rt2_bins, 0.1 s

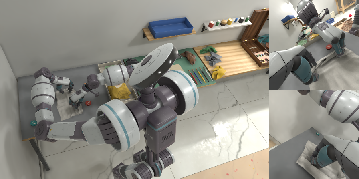R 579 178 37, 3 15 -99, 16 98 15, 0, tips 21 51 153, 30 62 155, 5 62 155. L 723 186 71, -1 -4 -100, 16 99 -4, 30, tips 22 -33 153, 30 -83 154, 6 -84 155. Base. Camera -381 511 1531, 45 -42 -78, -58 -81 10

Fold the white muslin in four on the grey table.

0 128 129 134 128 128 128 255 128 128 128 128 128 128 128 128 128 128 128 128 128 128 128 190 128 128 128 128 128 128 128 128 128 128 128 128
